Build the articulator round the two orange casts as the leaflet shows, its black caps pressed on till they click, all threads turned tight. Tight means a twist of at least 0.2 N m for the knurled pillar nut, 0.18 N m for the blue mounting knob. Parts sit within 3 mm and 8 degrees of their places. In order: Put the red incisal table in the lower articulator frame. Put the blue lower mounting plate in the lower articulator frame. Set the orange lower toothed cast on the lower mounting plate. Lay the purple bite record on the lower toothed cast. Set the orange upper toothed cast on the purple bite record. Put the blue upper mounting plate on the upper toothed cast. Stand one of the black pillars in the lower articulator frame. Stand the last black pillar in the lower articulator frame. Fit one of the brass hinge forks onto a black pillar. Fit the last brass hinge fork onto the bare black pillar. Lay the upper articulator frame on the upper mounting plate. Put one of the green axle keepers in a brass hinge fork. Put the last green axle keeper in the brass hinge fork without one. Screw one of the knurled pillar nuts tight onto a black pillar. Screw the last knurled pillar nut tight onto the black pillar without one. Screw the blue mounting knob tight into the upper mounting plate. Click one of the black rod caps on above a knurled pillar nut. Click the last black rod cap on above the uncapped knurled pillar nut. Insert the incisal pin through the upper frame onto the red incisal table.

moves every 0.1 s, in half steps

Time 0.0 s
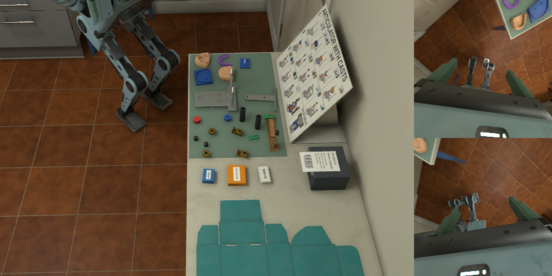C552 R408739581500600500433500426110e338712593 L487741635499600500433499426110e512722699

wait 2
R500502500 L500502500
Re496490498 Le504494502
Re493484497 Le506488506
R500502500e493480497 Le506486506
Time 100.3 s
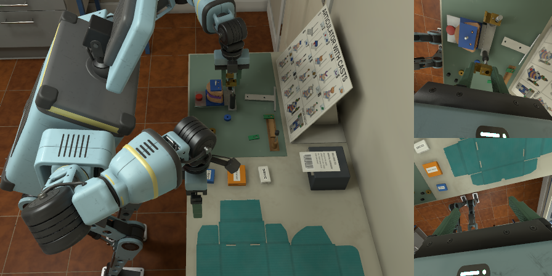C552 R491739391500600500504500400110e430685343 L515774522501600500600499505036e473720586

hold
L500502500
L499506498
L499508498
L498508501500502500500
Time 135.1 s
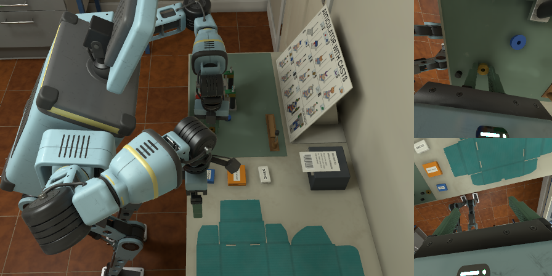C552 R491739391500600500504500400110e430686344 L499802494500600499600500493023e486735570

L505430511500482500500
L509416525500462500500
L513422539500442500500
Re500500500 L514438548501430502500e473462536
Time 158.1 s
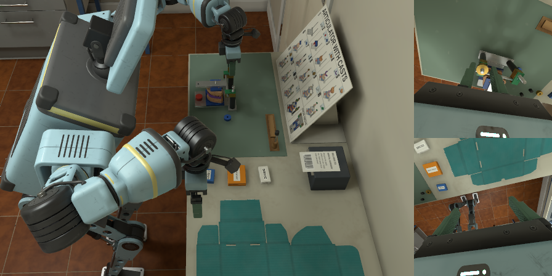C552 R491739391500600500504500400110e430685344 L516781546501600501520500402033e461730599

L498502501500388500500
L500500500499388498500
L500500500499388498500e501494497
L500500500500388500500
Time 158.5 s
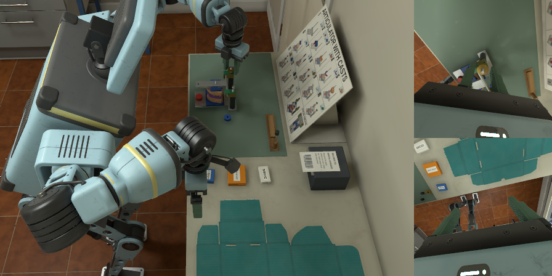C552 R491739391500600500504500400110e430685344 L516781546500600501581500442033e461729599

L500500500500388500500
L500500500500388500500
L498500501500388500500e497494502
Re502504496 L500500500499388498500
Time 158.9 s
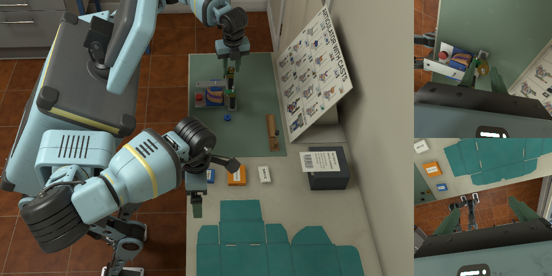C552 R491739391500600500504500400110e430685344 L516781546499600501594501533033e461728599

L500500500501388497500
L498502501500388500500e501494497
L500498500500390500500
L500498500500390500500
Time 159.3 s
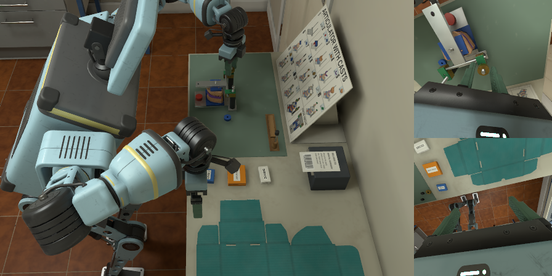C552 R491739391500600500504500400110e430687344 L516781546499600500539500592033e461727599

L502498499500388500500e498494501
L500500500500388500500
L500502500500388500500
L500504500500388500500e497496502
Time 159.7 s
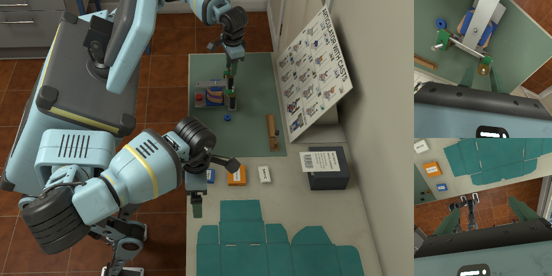C552 R491739391500600500504500400110e430686344 L516781546499600499457501590033e460726599

L500500500502388499500
L500498500502388499500
L500500500500388500500e499490498
L502500499499390498500
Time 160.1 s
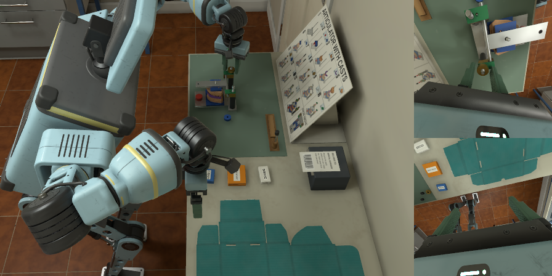C552 R491739391500600500504500400110e430685343 L516781546500600499404500527033e460725599

L500498500499408498500
L500498500500432500467
L500500500500460500500
hold
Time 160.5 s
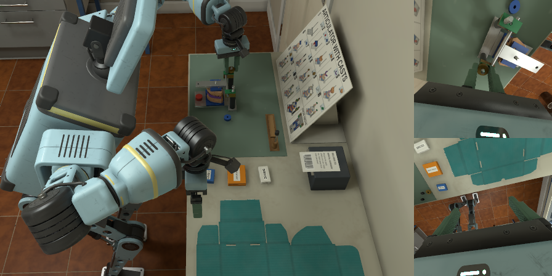C552 R491739391501600500504500400110e430686344 L516781546501600499403501476024e460724599

L500502500500498500500
L500502500500502500500
L500502500500520500500
L499502498500544500500
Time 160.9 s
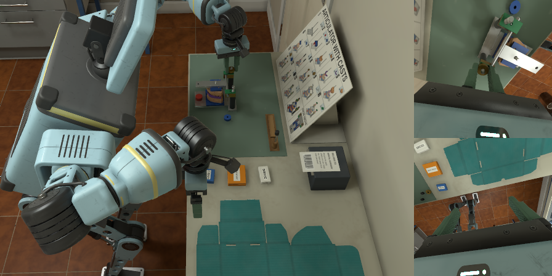C552 R491739391500600500504500400110e430686344 L516781546501600499403501475023e460724599

L499502498500572500500
L500502500501596502500e502500499
L500502500501610502500
L500502500500614500500
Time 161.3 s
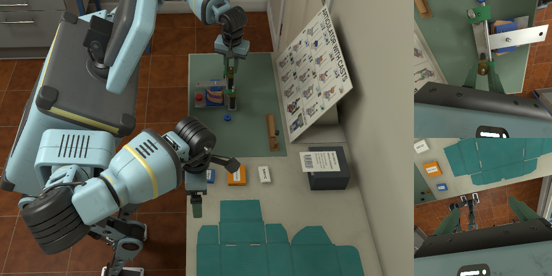C552 R491739391501600500504500400110e430686344 L516781546500600499410501544023e460725599

L500502500500612500500e502504499
L502502499500612500500
L502502499501612502500
L502502499501612502500e503500498
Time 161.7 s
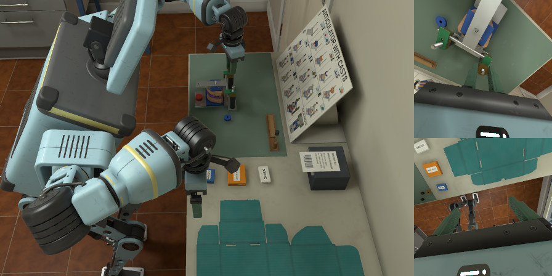C552 R491739391501600500504500400110e430686344 L516781546499600499473500596023e460727599

L502502499500614500500
L501502497500614500500
L501502497500612500500
L501502497500612500500e502504499
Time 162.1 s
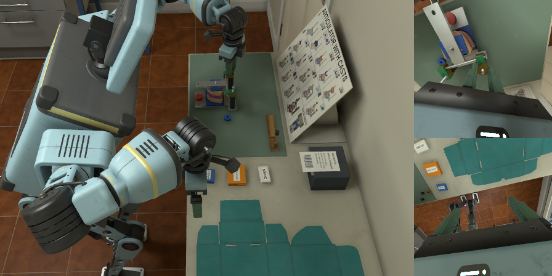C552 R491739391500600500504500400110e430686344 L516781546499600500554500584023e461727599

L501502497500612500500
L501502497501612502500
L501502497501614502500e502502499
L500502496499614503500
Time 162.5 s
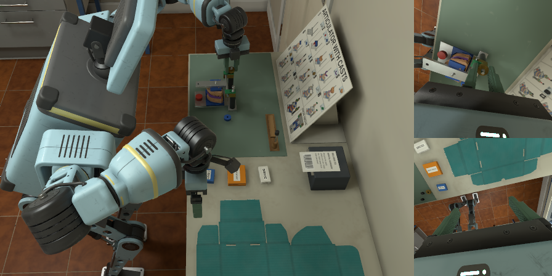C552 R491739391500600500504500400110e430686344 L516781547500600501599500515023e461728599

L500502496498612501500
L500502496498612501500e500502500
L500502496499612503500
L500502496499612503500
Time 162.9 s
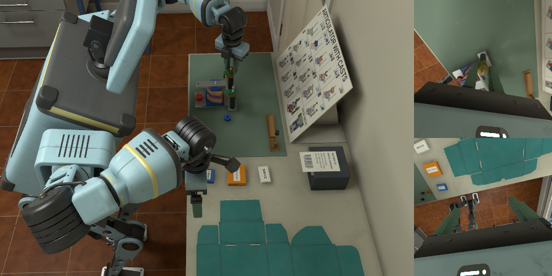C552 R491739391501600500504500400110e430685344 L517781547501600501577500436023e461729600

L500502496499612503500
L498502497501612502500e501502502
L498502497501612502500
L498502497501612502500
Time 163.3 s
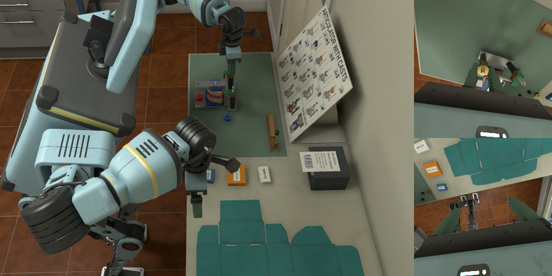C552 R491739391500600500504500400110e430685344 L517781546501600500503500400023e460730600

Re498500501 L498502497501594502500e500500500
L499502498501570502500
L499500498501540502500
L499500498500516500500
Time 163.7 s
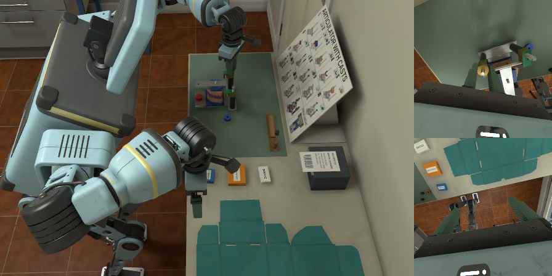C552 R491739391500600500504500400110e430685344 L517781546501600500453500412023e460730600

hold
hold
L499500498500498500510
hold
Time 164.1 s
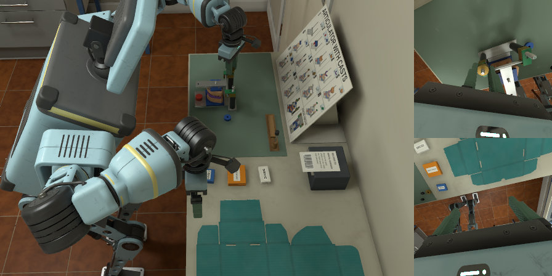C552 R491739391500600500504500400110e430685344 L516782546501600500450500413030e460730600

hold
hold
L500500500500492500500
L500500500500470500500
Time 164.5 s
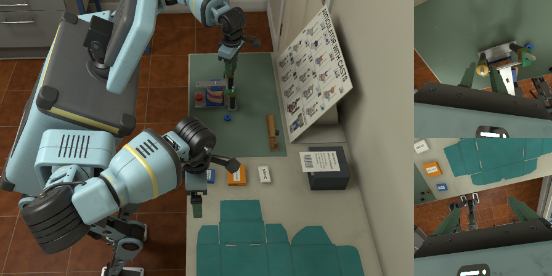C552 R491739391500600500504500400110e430685344 L516782546501600500453501412033e460730600

L500500500500442500500
L500500500500414500500e501496502
L500500500500396500500
L500500500499390498500
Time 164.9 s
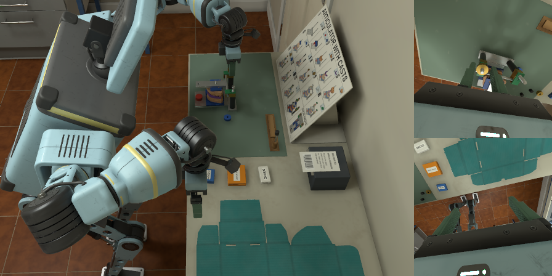C552 R491739391500600500504500400110e430685344 L516782546501600501521500402033e461730599

L500500500499390498500e500494500
Re502504499 L500500500500388500500
L500500500500388500500e502492496
L498502501500388500500
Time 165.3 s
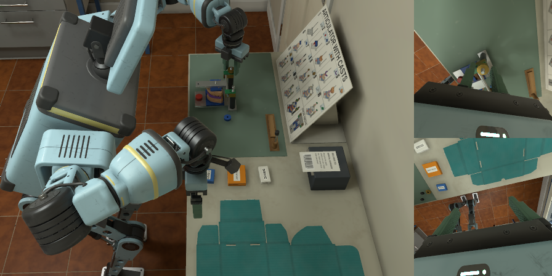C552 R491739391500600500504500400110e430686343 L516782546500600501587500450033e461729599

L500498500499388498500
L500500500499388498500e498498501
L501500502500388500500
L500500500500388500500e501492497
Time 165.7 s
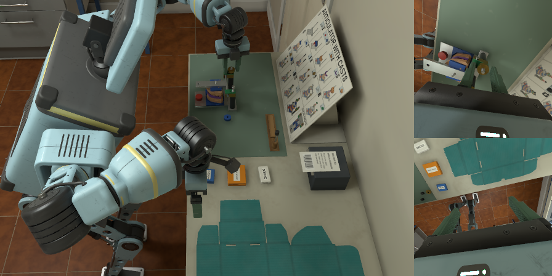C552 R491739391500600500504500400110e430685343 L516782546499600500595501532033e461728599

L500502500500390500500
L500498500500390500500
L500498500500388500500e497496502
L500500500500388500500
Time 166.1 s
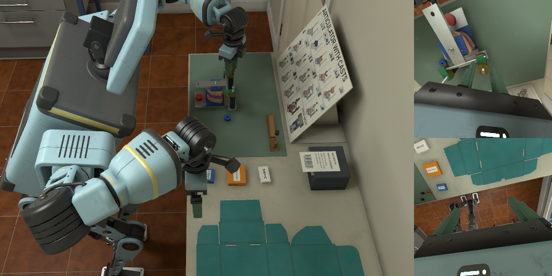C552 R491739391501600500504500400110e430686344 L516782546499600500548501587033e461727599

L500500500501388497500
L500500500501388497500e495494503
L499500498500388500500
L500500500500388500500
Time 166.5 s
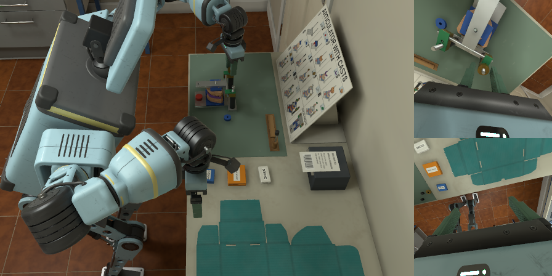C552 R491739391500600500504500400110e430685343 L516782546499600499457501590033e460726599

L500502500500388500500e499490498
L500500500500390500500
L500500500500388500500
L500500500500388500500
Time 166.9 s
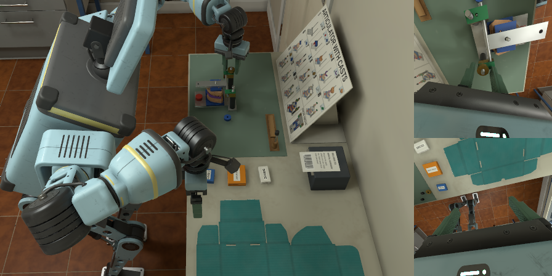C552 R491739391501600500504500400110e430686344 L516782546500600499404500527033e460725599

L500500500500398500500
L500500500500418500500e499490498
L500500500500444500467
L500498500500474500500
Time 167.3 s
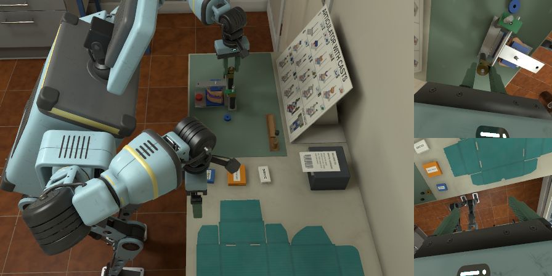C552 R491739391500600500504500400110e430686344 L516782546500600499403500474024e460724599

hold
hold
L499500498500510500500
L499500498500530500500
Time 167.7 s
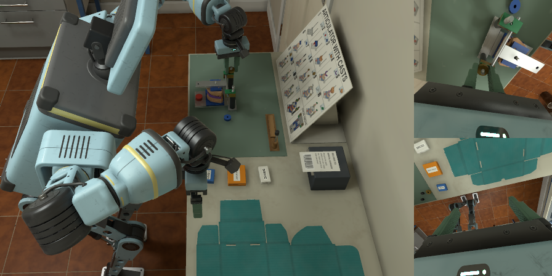C552 R491739391500600500504500400110e430686344 L516782546500600499402500479023e460724599

L499500498500556500500
L500500500500584500500
L500500500500600500500
L500500500500606500500e502500499
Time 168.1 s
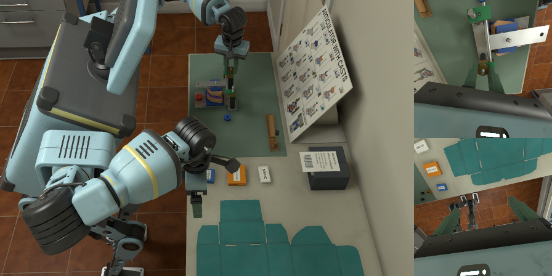C552 R491739391500600500504500400110e430686344 L516782546500600499409501542023e460726600

L502500499500608500500
L502500499501608502500
L502500499501608502500
L502500499500608500500e500500500
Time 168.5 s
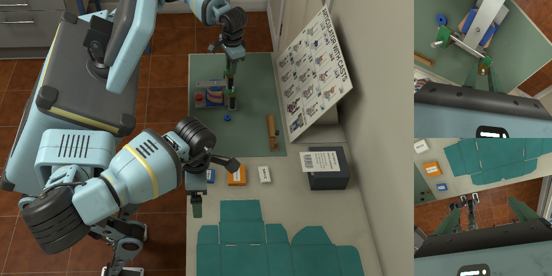C552 R491739391500600500504500400110e430686344 L516782546499600499469500595023e460727599

L502500499500608500500
L501500497500608500500
L501500497500608500500
L502500496500608500500e502502499
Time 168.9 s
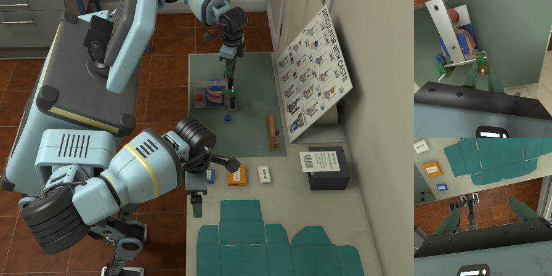C552 R491739391500600500504500400110e430686343 L516782547499600500548500588023e460728599

L502500496501608502500
L502500496501608502500
L502500496498604501500e502504499
L501500494498592501500
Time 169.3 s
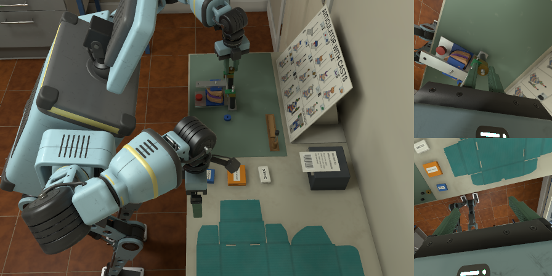C552 R491739391500600500504500400110e430686344 L516782547500600501596500529023e461728599

L500500496498574501500
L500500496498558501500
L500500496498548501500e500498500
L500500496498542501500
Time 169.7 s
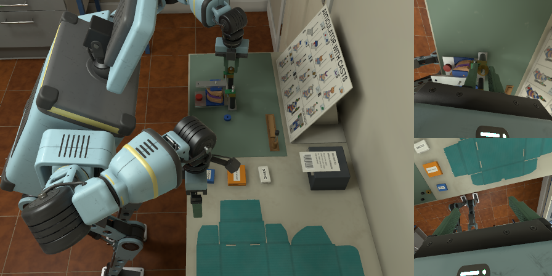C552 R491739391500600500504500400110e430686344 L516782547500600501600500490023e461729599

L500500496498540501500
L500500496499542503500
L500500496499542503500
L500500496498542501500
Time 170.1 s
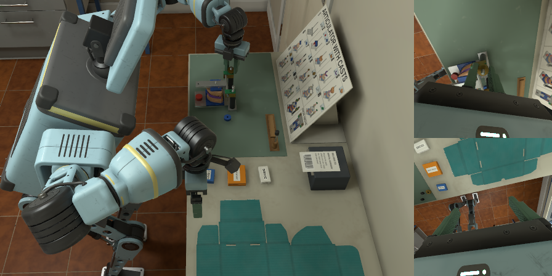C552 R491739391500600500504500400110e430685343 L516782547500600501592500460023e461729599

L500500496500542500500
Re498500501 L500500496500542500500e500496500
L500500496498542501500
L500500496498542501500
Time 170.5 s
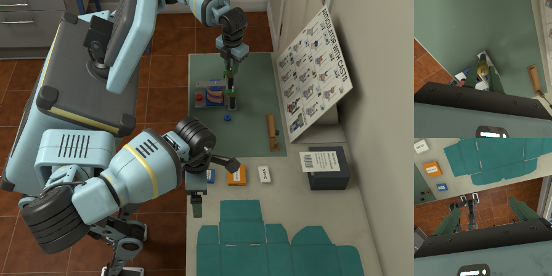C552 R491739391500600500504500400110e430685344 L516782547501600501573500431023e461729600

L500500496500538500500
L500500500500500500500
hold
hold
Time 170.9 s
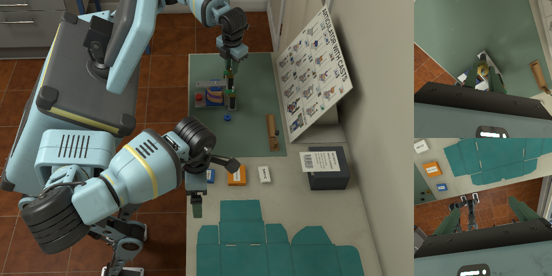C552 R491739391500600500504500400110e430685344 L516782547501600501569500428023e461729600

hold
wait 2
L500500500500504500500
L500500500500510500500
L500500500500510500500
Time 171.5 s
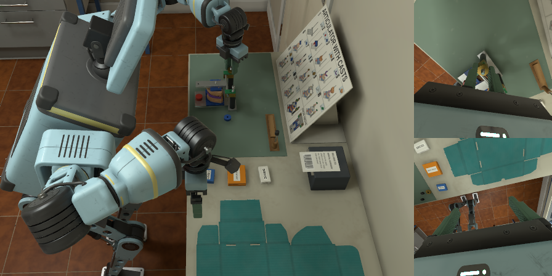C552 R491739391500600500504500400110e430685344 L516782547501600501568500426023e461730600

hold
hold
L500500500500502500511
hold
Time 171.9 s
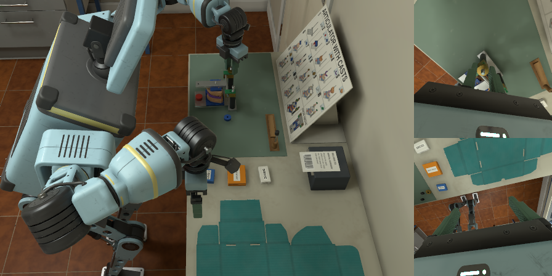C552 R491739391500600500504500400110e430685344 L517782547501600501566500425033e461730600

hold
hold
L499496498
L499478498500498500500
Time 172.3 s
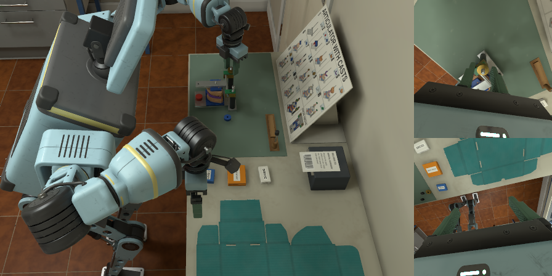C552 R491739391500600500504500400110e430685344 L516781546501600501566500425034e461730600

L497460492500492500503
L491456468500476500500
L483462440500460500500e524470475
L476478413500444500500
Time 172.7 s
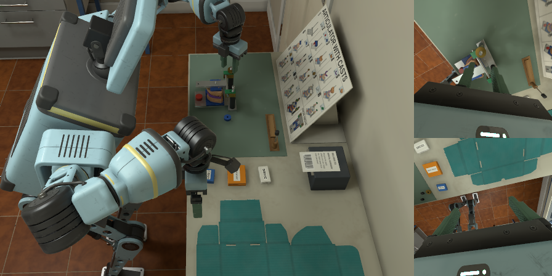C552 R491739391500600500504500400110e430685344 L514772537501600501581500442037e463725597

L471494398499432498500
L469506392499426498500
L470514389497424499500
L470520389497424499500e551486432
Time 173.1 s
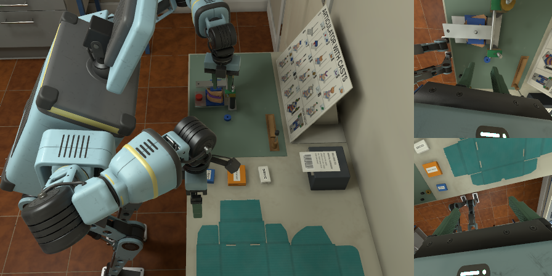C552 R491739391500600500504500400110e430685344 L507774513501600501600499493037e474722585

L468524390497424499500e549480424
L468526390499424498500
L470530389497424499500
L471538391497424499500
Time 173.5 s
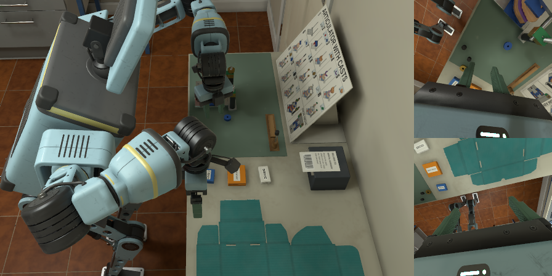C552 R491739391500600500504500400110e430685344 L500780489500600500587500549037e485719567

L471544395498428501500
L473556408498438501500e529510411
L477564427499450498500e521518425
L488558458499470498500
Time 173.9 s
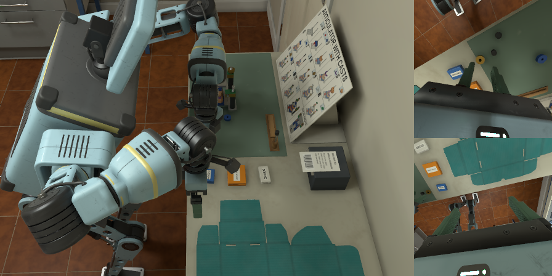C552 R491739391500600500504500400110e430685344 L494793470500600501560500580037e492722547

L496546486499488498500
L502526499
L500508500498500501500
hold
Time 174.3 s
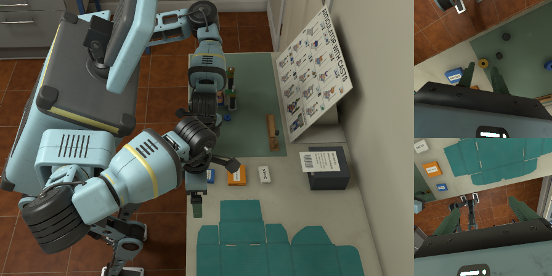C552 R491739391500600500504500400110e430685344 L494798470500600500557500582037e493725545

L500500500500500500500
hold
L501508502
L501516502
L500526500
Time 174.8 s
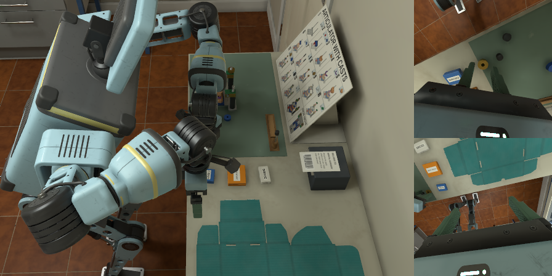C552 R491739391500600500504500400110e430685344 L494799470500600500557500582037e493726545

L500530500
L500526500
L500518500500500500482
L500510500
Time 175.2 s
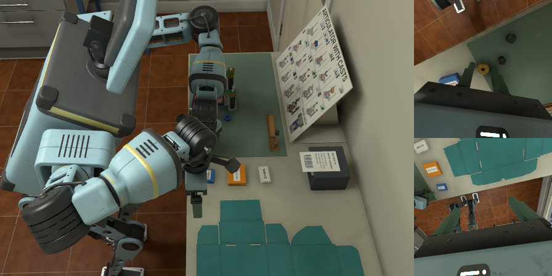C552 R491739391500600500504500400110e430685344 L494805470500600500557500582030e493730544

hold
hold
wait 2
L502482506500494500490
L505460516500486500500
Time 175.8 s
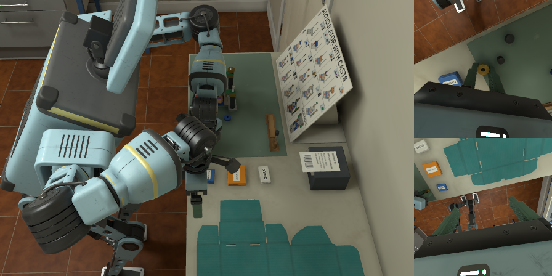C552 R491739391500600500504500400110e430685344 L495804470500600500556500583025e493729545

L516444540500464500500
L528438563500442500500e479454561
L534438576500430500500e472454572
L535440582500424500500
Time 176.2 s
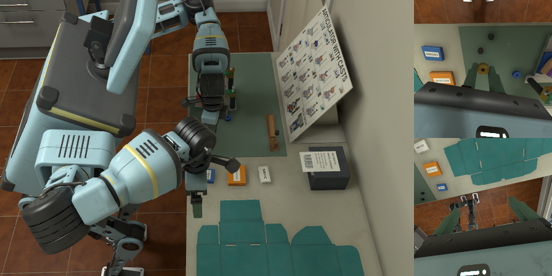C552 R491739391500600500504500400110e430686344 L500791482500600500520500598025e489720557

L536444583500422500500
L536448583500422500500
L536450583500422500500
L536452583500422500500
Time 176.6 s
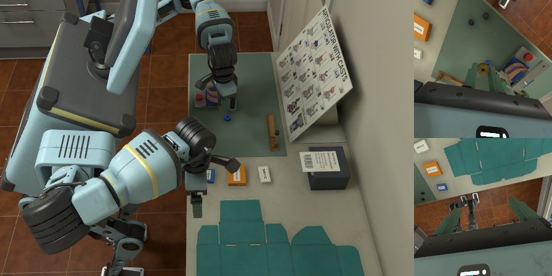C552 R491739391500600500504500400110e430686344 L508779501500600499462501592025e481715573

L535456582500422500500e462478548
L534460580501424502500e464476540
L530472569501436502500e471488533
L524488556502450499500
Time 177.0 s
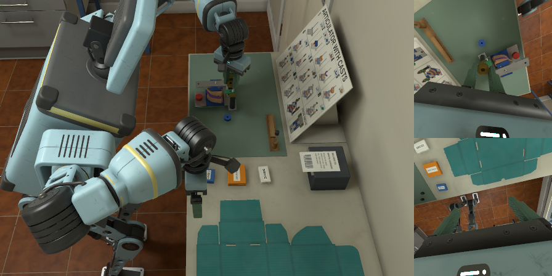C552 R491739391500600500504500400110e430685344 L516771519499600499416500554025e473712582

L516506533502468499500
L508516512500486500500
L502514503
hold
